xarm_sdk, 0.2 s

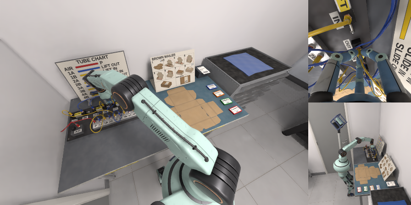R 611 320 83, 13 -12 -98, 71 -69 18, 9, tips 0 -13 148, 11 6 148, -10 6 148. Base. Head -20 53. Camera 38 185 709, 56 -21 -80, -34 -94 0
arm.set_servo_cartesian([611.3, 320.0, 83.5, 169.7, -0.3, 45.8])
arm.set_gripper_position(51)
arm.move_thumb(0.0, -12.7, 147.5)
arm.move_index(10.6, 6.1, 147.7)
arm.move_middle(-10.2, 6.1, 148.0)
base.move(0.0, 0.0, 0.0)
head.move(-20.1, 53.1)

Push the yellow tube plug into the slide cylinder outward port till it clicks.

arm.set_servo_cartesian([610.7, 321.9, 80.3, 170.1, -0.1, 45.8])
arm.set_gripper_position(189)
arm.move_thumb(0.0, 19.2, 125.5)
arm.move_index(-26.0, -15.0, 113.1)
arm.move_middle(26.5, -15.9, 112.5)
